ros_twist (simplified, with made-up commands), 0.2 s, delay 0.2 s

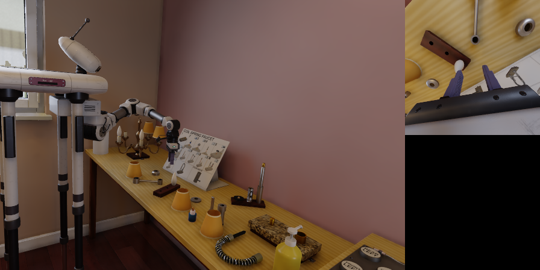R 642 -174 157, 1 0 -100, 35 94 1, 45. Base. Camera -237 -1476 637, 64 75 -19, 77 -63 9

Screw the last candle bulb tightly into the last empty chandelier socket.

twist: {linear: {x: -0.007, y: -0.064, z: -0.033}, angular: {x: 0.00, y: -0.02, z: 0.20}}
gripper: {position: 0.045}
cmd_vel: {linear: {x: 0.000, y: 0.000}, angular: {z: 0.00}}
